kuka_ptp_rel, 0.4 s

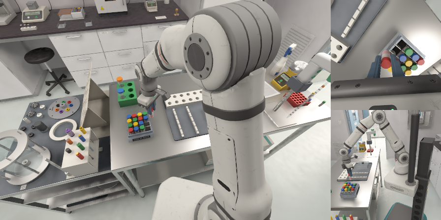R joints -43 24 110 0 47 -30, 420 332 146, 0 0 -100, -95 30 0, 21. Torso joints 554. Base. Head 13 51. Camera -2 167 700, 61 14 -78, 22 -97 0

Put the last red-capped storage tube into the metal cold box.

PTP_REL {A1 -3.09, A2 -0.56, A3 0.81, A4 -0.02, A5 -0.07, A6 2.87}
GRIP(16.4)
